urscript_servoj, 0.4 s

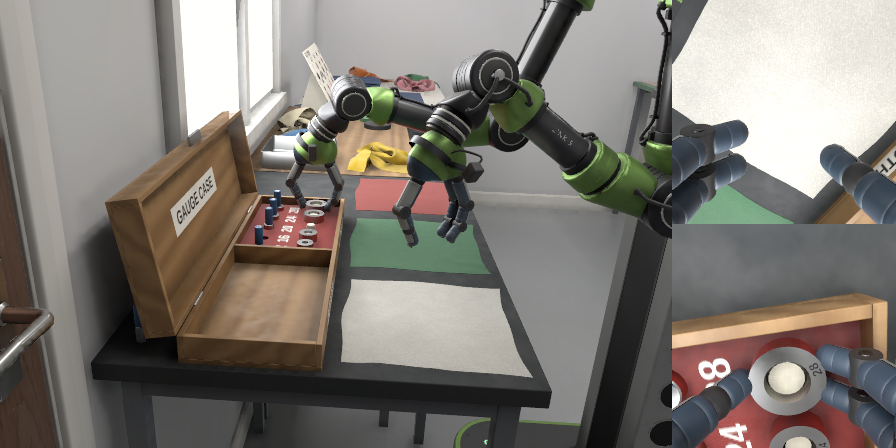R joints -17 15 92 -13 -70 -159, 602 -89 44, -2 1 -100, -100 6 2, 37, tips 0 -27 145, 12 28 147, -12 28 146. L joints 4 -13 138 -17 -89 -159, 397 273 132, -1 0 -100, 86 50 0, 44, tips 0 31 146, 12 -30 146, -12 -30 147. Torso joints 678. Base. Camera 497 1101 464, 5 -93 -36, -100 -6 3
servoj([-0.2883, 0.2615, 1.5993, -0.2297, -1.2160, -2.7788]) # right
rq_move(179) # right
set_thumb([0.000, -0.027, 0.145]) # right
set_index([0.012, 0.028, 0.147]) # right
set_middle([-0.012, 0.028, 0.146]) # right
servoj([0.0627, -0.2186, 2.4156, -0.2938, -1.5577, -2.7715]) # left
rq_move(166) # left
set_thumb([0.000, 0.031, 0.146]) # left
set_index([0.012, -0.030, 0.146]) # left
set_middle([-0.012, -0.030, 0.147]) # left
set_torso([0.678])
set_base([0.000, 0.000, 0.0000])

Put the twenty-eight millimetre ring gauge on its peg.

rq_move(182) # right
set_thumb([0.000, -0.028, 0.145]) # right
set_index([0.012, 0.029, 0.147]) # right
set_middle([-0.012, 0.029, 0.146]) # right
set_middle([-0.012, -0.030, 0.146]) # left
set_base([0.000, 0.000, 0.0004])
